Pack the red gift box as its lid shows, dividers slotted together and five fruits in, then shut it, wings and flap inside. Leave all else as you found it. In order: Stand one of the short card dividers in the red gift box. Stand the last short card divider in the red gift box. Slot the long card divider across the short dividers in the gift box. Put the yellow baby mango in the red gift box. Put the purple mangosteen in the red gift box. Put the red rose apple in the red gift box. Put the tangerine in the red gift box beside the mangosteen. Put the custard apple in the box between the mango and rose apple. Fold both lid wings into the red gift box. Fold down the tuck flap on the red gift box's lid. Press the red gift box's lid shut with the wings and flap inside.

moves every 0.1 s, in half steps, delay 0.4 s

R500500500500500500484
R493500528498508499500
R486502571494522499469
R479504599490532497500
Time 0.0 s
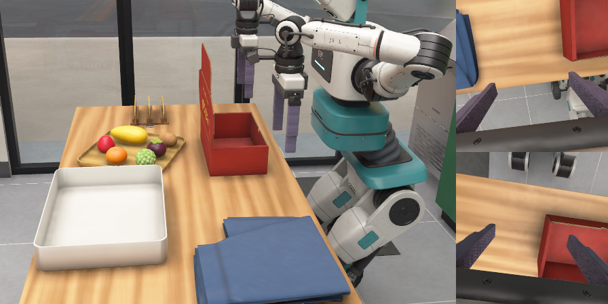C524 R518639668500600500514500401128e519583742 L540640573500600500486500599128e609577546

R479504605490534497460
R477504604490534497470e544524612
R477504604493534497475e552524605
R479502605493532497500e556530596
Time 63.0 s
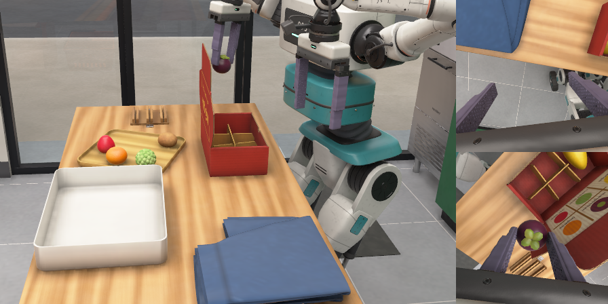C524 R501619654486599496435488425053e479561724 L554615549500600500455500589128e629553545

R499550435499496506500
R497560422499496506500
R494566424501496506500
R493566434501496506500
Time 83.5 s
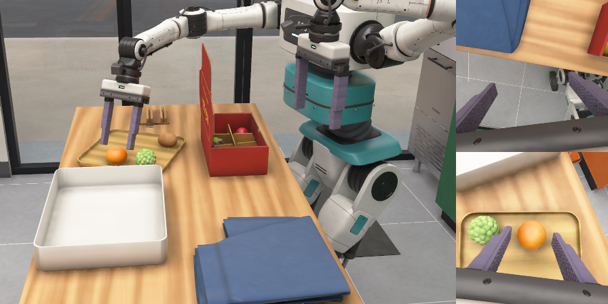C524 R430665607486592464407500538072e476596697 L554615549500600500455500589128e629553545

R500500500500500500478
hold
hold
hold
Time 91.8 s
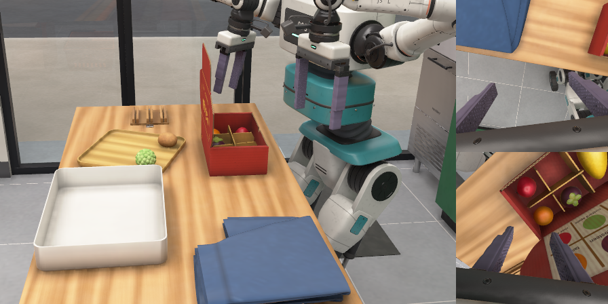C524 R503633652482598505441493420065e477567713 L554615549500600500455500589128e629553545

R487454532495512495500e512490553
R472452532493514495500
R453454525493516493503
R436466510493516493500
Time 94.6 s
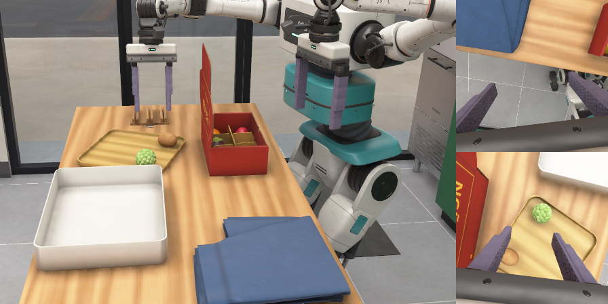C524 R454638611503597476402498480072e476580700 L554615549500600500455500589128e629553545

R495558479496504499500
R498534489
hold
hold
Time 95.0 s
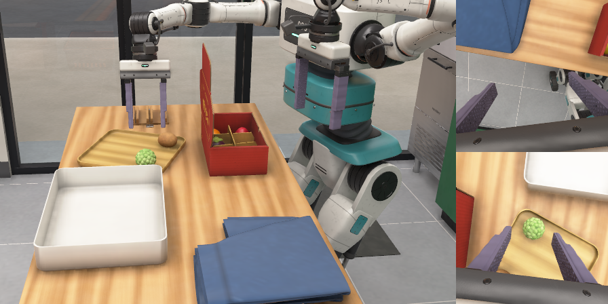C524 R451647601504596472401500488072e478585690 L554615549500600500455500589128e629553545

R500520502
R498542502
R498552500
R500546500
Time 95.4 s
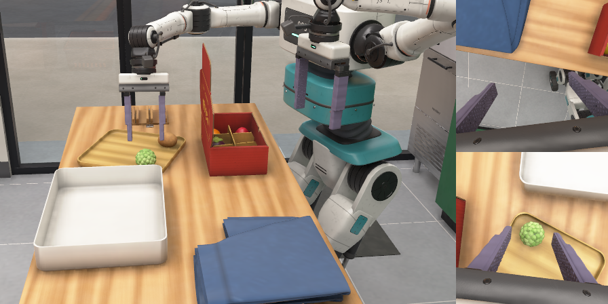C524 R451653599504595470401500489072e479590688 L554615549500600500455500589128e629553545

R502538500
R500530500
R500518500
R500506500
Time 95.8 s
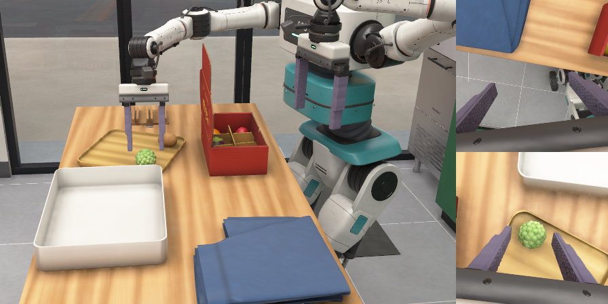C524 R451663599504595470401500489072e479595688 L554615549500600500455500589128e629553545

hold
R500498500500500500497
R500500500500500500496
R500500500
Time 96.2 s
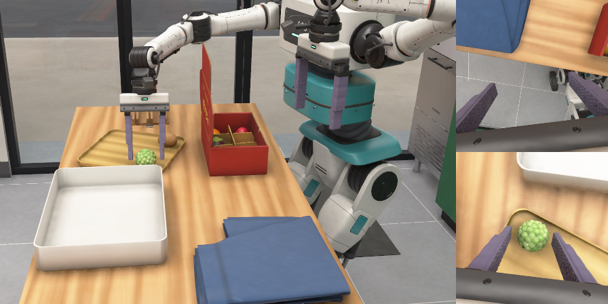C524 R451667599503595470401500489072e480597687 L554615549500600500455500589128e629553545

R500500500500500500497
hold
R500500500500500500497
hold
R500500500500500500497
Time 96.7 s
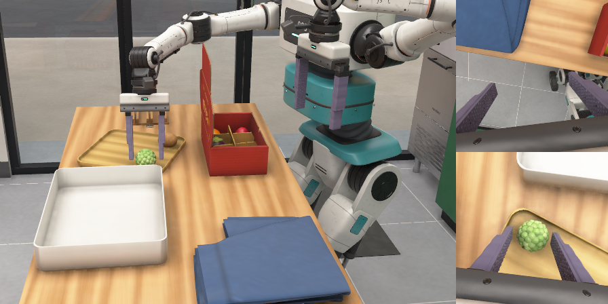C524 R451667599503595470401500489068e480597687 L554615549500600500455500589128e629553545

hold
R500500500500500500497
hold
R500500500500500500497
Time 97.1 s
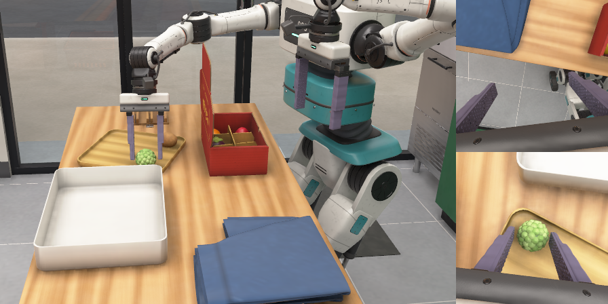C524 R451667599503595470401500489062e480597687 L554615549500600500455500589128e629553545

hold
R500500500500500500497
hold
hold
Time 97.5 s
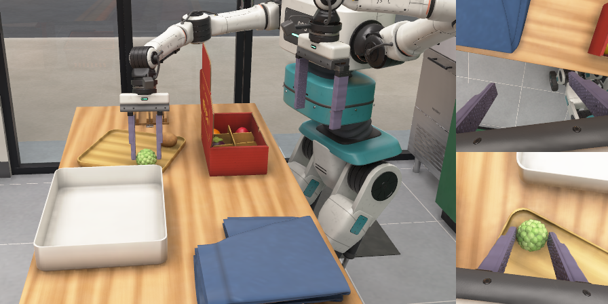C524 R451667599503595470401500489056e480597687 L554615549500600500455500589128e629553545

hold
R500500500500500500497
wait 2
R500468500
R500432500500500500497
R500406500
R503400509
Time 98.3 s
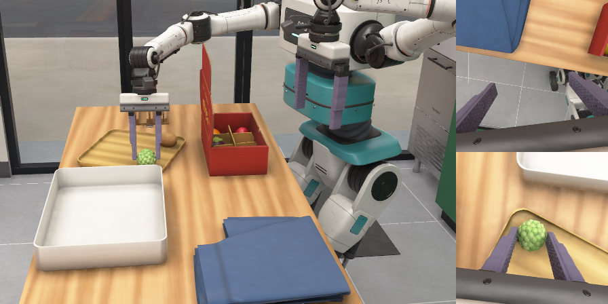C524 R451667599503595470401500489051e480597687 L554615549500600500455500589128e629553545

R510406526502496500500
R518420548504490501500
R525434571504488501497
R530442588506486501500
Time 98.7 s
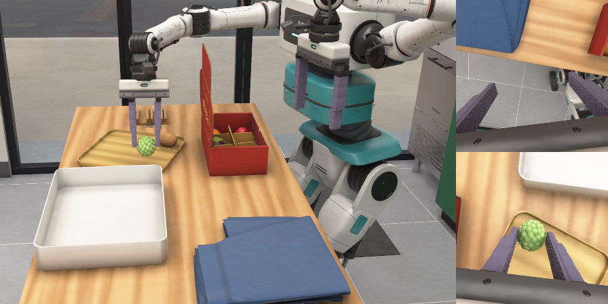C524 R451655599503595470401500489049e479591688 L554615549500600500455500589128e629553545

R531444594506484499500e490466584
R531446592506482499500
R529454582506484499500
R527462569504488501500
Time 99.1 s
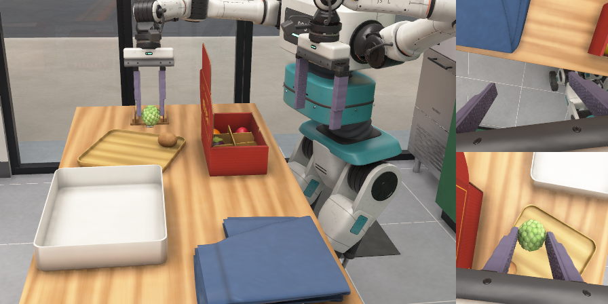C524 R455635612504596473402499482048e475580703 L554615549500600500455500589128e629553545

R526466563504490499500
R526464563506488499500
R533460572506486501500
R541454584506484501500
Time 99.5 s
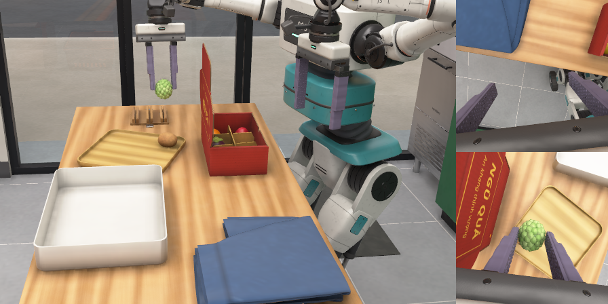C524 R462625630506597477404499471047e475574719 L554615549500600500455500589128e629553545

R547458581506484499500
R547466569506486499500
R554476556506488501500
R563484545504488501500e513488533
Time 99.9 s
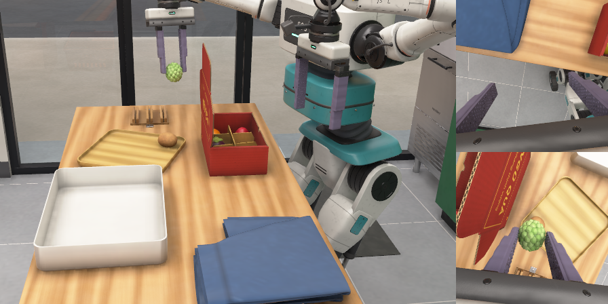C524 R468616646507598481408499462047e477572731 L554615549500600500455500589128e629553545

R577494527506486499500e508488515
R586506508506484499500e503486494
R588520484506484499500
R583530465506484499500
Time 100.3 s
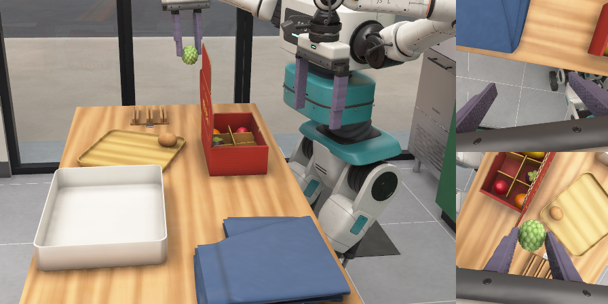C524 R478610659508599485411500454047e479570739 L554615549500600500455500589128e629553545

R573542451506484499500
R560548445504484501500
R545544451502488500500
R529536458502490500500
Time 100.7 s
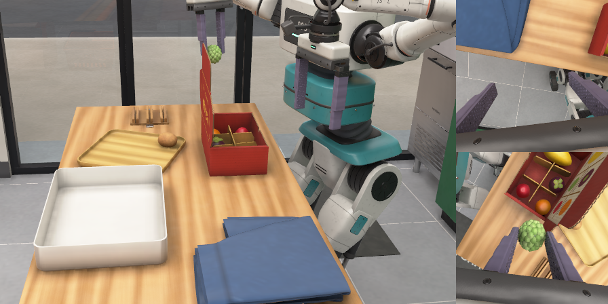C524 R495611661508599490417501444047e480567739 L554615549500600500455500589128e629553545

R521534461502490498500
R521536459502492498500
R519536459502492500500
R517536460502492502500
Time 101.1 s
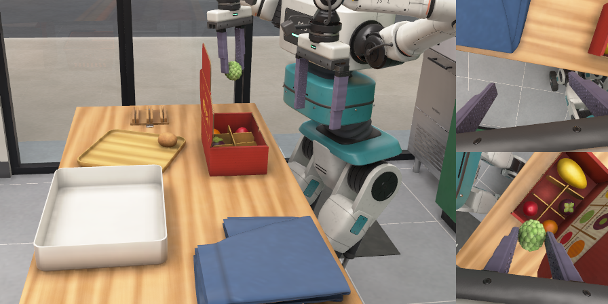C524 R509621650508600495424503435047e477567723 L554615549500600500455500589128e629553545

R514536462502492502500e504506452
R513538458502492500500e506508450
R516550450502490500500
R519564446502488500500
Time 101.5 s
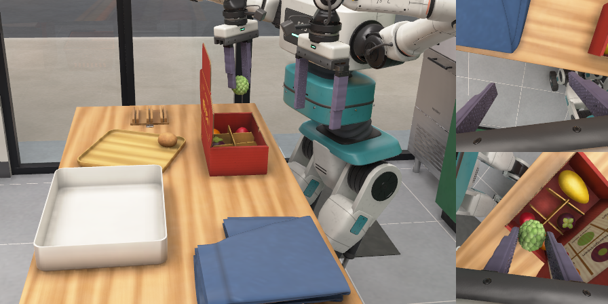C524 R514628641509600498428505430047e476570711 L554615549500600500455500589128e629553545

R514570462502492500500
R507566483500496500500
R501540496
R500512500
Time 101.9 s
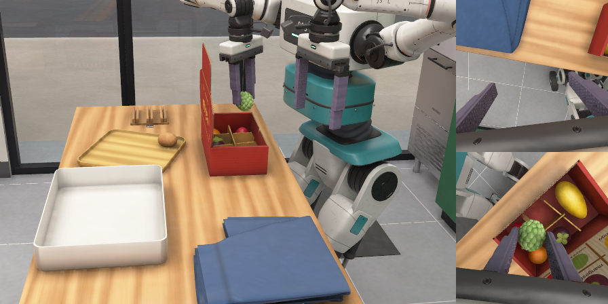C524 R517638632508600501433506426047e478572699 L554615549500600500455500589128e629553545

hold
hold
R500518502500494500500
R502536502500490498500
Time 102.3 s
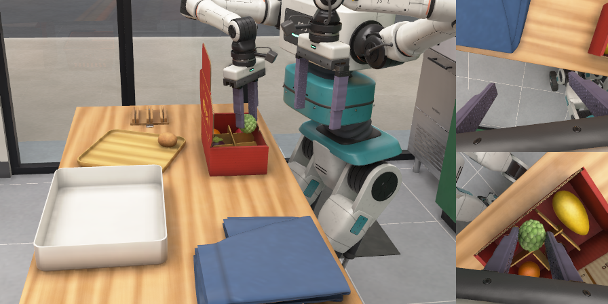C524 R519651627508600502437507423047e478579692 L554615549500600500455500589128e629553545

R502544502500492498500
R500542502
R502540500500498500500
R500536498
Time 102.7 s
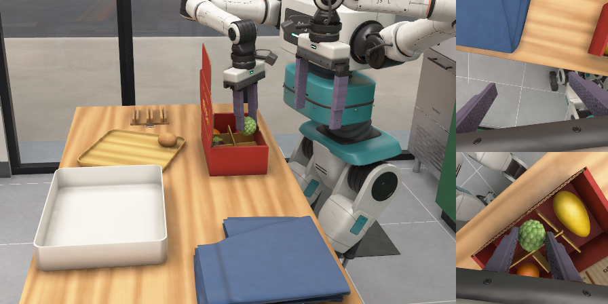C524 R519654627508600502439506421047e478580692 L554615549500600500455500589128e629553545

R501530494
R501524494
R501514494
hold
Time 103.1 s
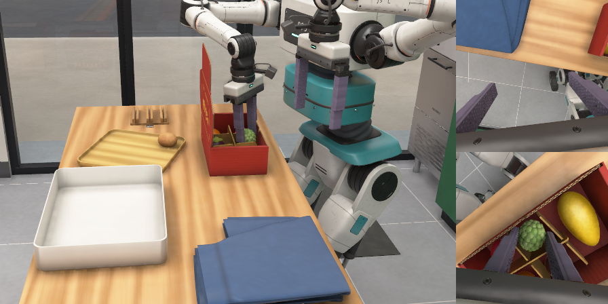C524 R519663627509600502441507419047e478585691 L554615549500600500455500589128e629553545

R500500500
R500500500500500500497
R500500500500500500508 L500500500500500500481
hold
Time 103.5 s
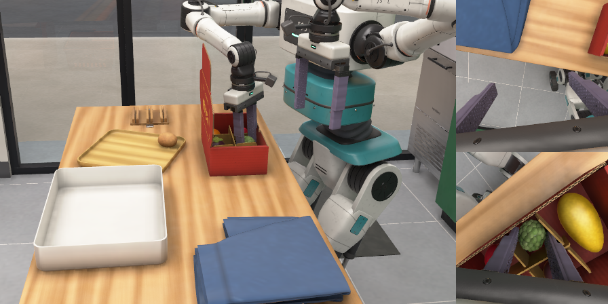C524 R519667626509600502441507419047e478588690 L554615549500600500455500589128e629553545

hold
hold
hold
hold
R500496502 L500500500500500500481
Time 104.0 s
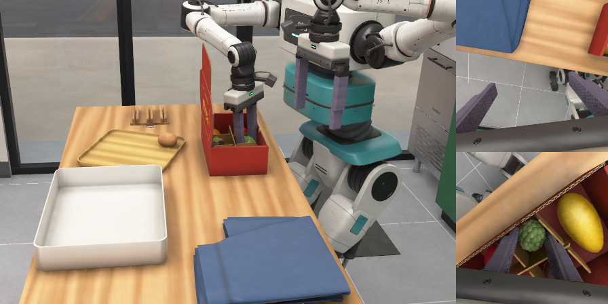C524 R519667626509600502441507419047e478588690 L554615549500600500455500589128e629553545

R500472500
R500444500 L500500500500500500481
R500422500
R500412500500502500500 L500500500500500500481
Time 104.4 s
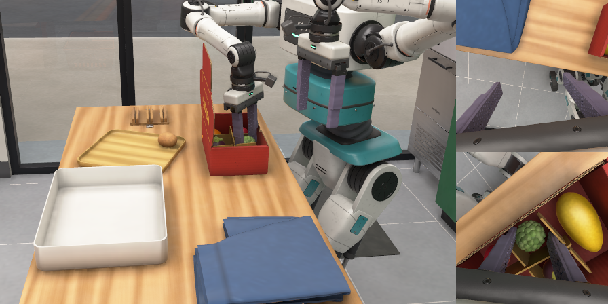C524 R519667626509600502441507419055e478588690 L554615549500600500455500589109e629553545

R500416500500508500500
R500424500500516500500e508452503 L500500500500500500481
R500430500502526502500
R498440500501530504500
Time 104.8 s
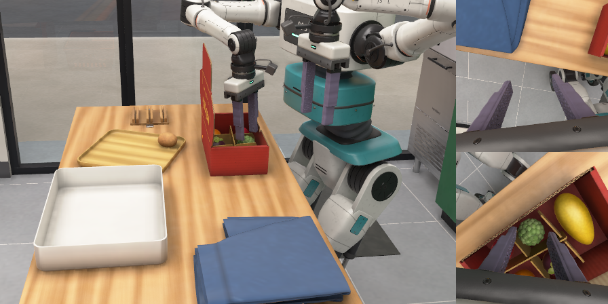C524 R519657626509600502441507419055e478583691 L554615549500600500455500589071e629553545

R500466500502520502500
R500490500
hold
hold
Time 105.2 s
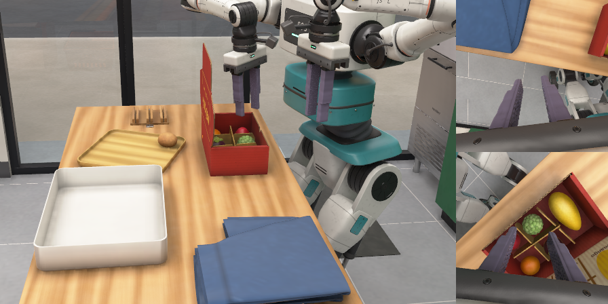C524 R519637626507600501430506429055e480571692 L554615549500600500455500589033e629553545

B499500499
B491500494
B478500485
B463501476
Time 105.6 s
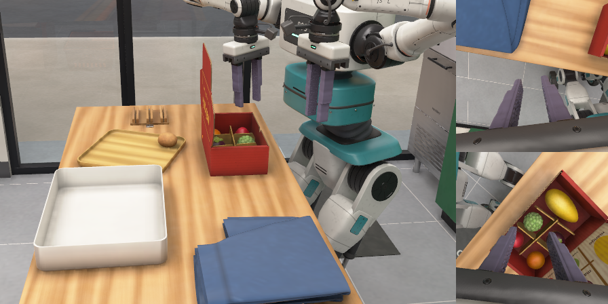C524 R519635626507600501426506433055e480570692 L554615549500600500455500589033e629553545

B451501468
L502498502 B445502464
B445502464
B451502468
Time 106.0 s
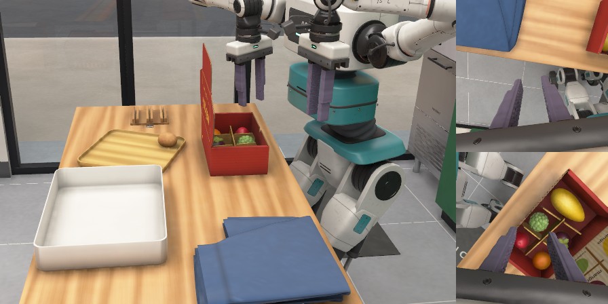C524 R523635630507600501424506436055e485570696 L556616553500600500458500591033e630553546

B462501475
B476500484
L498502498 B491500493
hold
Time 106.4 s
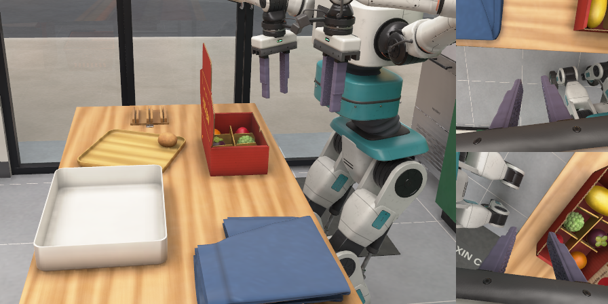C524 R541635647507600500417506444055e509570716 L566615567500600500468500595033e638553552

hold
hold
R502498500
L500500500
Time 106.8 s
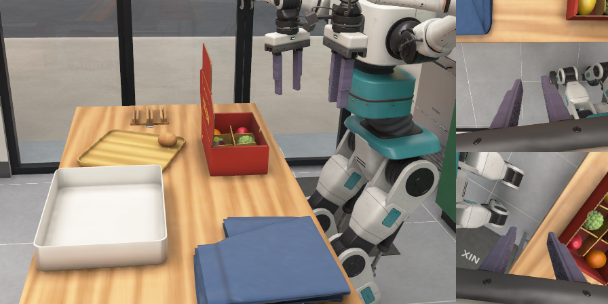C524 R549635653507600500415506448055e522570725 L570615572500600500472500596033e643553554

hold
hold
hold
hold
L502500498
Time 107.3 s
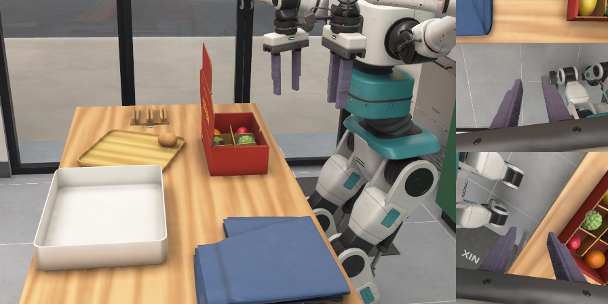C524 R548635653507600500415506447055e522570725 L569615571500600500472500596033e642553554

L502500496
L504500492502502502500e510508498
L506500490504502504500e516512498
L508500488504502504500e518514496
L510502486504502504500e518516496
L510502486506504504500e520520496
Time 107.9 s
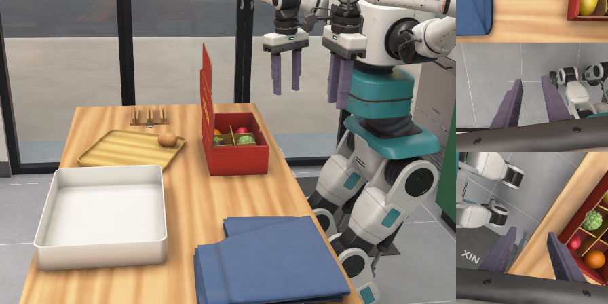C524 R548635653507600500415506447055e522570725 L570615571500600500472500596033e643553554

L510504486508506504500e522524496
L510506486508506506500e522530494
L510508488508508506500e522530494
L508510490510512508500e522534494
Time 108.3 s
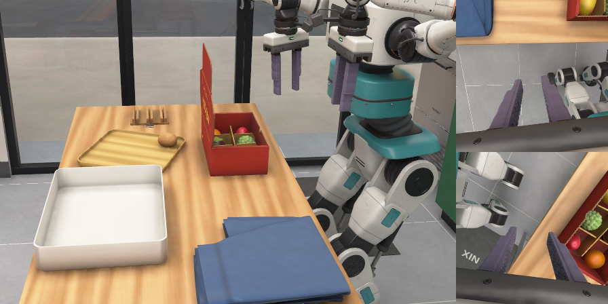C524 R548635653507600500415506447055e522570725 L571615568496600504474495596033e647557553

L504512492510514508500
L502514496510514508500
L500516500510518508500
L496516504512522510500e502546490
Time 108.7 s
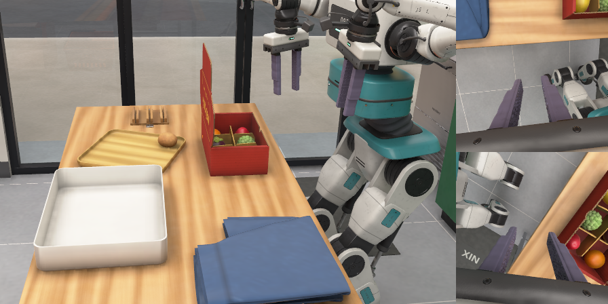C524 R548635653507600500415506447055e522570725 L574617565491599512481486597033e653565551

L490518508512524510500e494550488
L486518514510526510500e486546488
L482516520508530510500e480548486
L478514524506534512500e472542486
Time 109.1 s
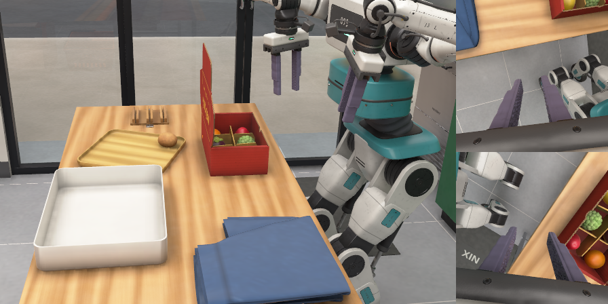C524 R548635653507600500415506447055e522570725 L574620565488597521494478597033e654573550

L472512526506536512500
L470510526504536512500e460534488
Re502498500 L468506528502538512500e456524491
L468500530500540510500e452516491
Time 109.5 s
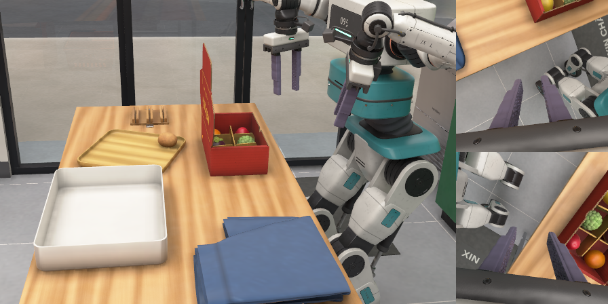C524 R548635653507600500415506447055e522570725 L570624568485594531517471594033e652583547

L464496534496544512500e440508491
Re500500500 L464494532494542510500e444498495
Re500504500 L470492528492540508500e448490497
Re500504500 L472488524490538508500e448484499
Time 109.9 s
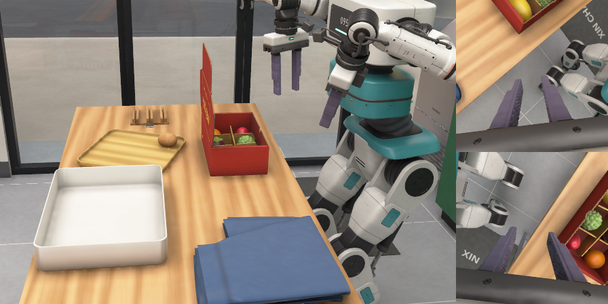C524 R548635653507600500415506447055e522570725 L564626574487592537543471585033e644590545

Re500502500 L472486520488538508500e450478501
L476484516486536506500e452470505
L478482512484534506500e456462507
L480482508482532504500e464462506
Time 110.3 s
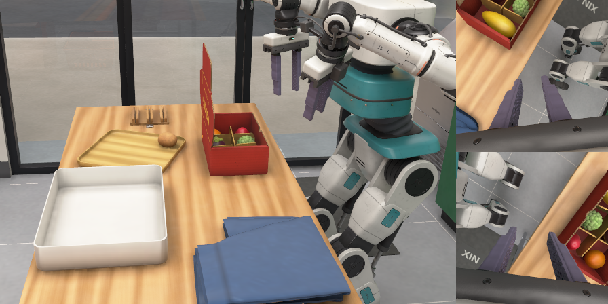C524 R548635653507600500415506447055e522570725 L556624581493593535573480565033e628590544

L484480504480530504500e464458510
L486480500480528502500e472458510
L488478496482524502500e476458512
L490476494482520502500e482458512
